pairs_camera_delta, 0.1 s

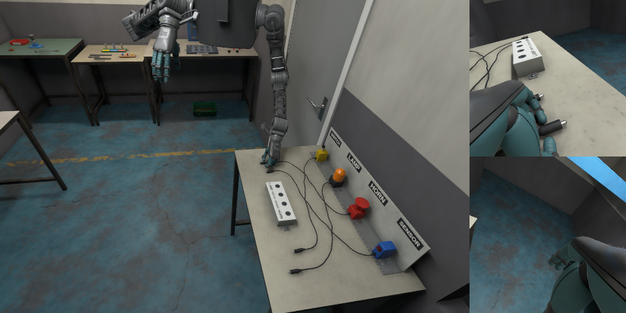R -220 -292 821, -4 75 66, -20 64 -74, 96, tips 15 -12 123, 21 106 124, 4 106 125, -13 107 122. L 157 42 1254, -41 73 55, -16 -65 74, 13, tips 17 -27 107, 18 -67 107, 6 -43 74, -10 -40 67. Base. Camera 1693, 4 -75 -66

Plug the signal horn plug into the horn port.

R: position x=+0 y=+0 z=+0 | L: position x=+0 y=+0 z=+0 rotation rx=-0.1 ry=+0.0 rz=+0.0 grip=-4 thumb thumb_x=+0 thumb_y=-5 thumb_z=+0 index index_x=+0 index_y=+4 index_z=+1 middle middle_x=+0 middle_y=+0 middle_z=+0 ring ring_x=+0 ring_y=+1 ring_z=+0 | base forward=+0 left=+0 turn_left=+0.0
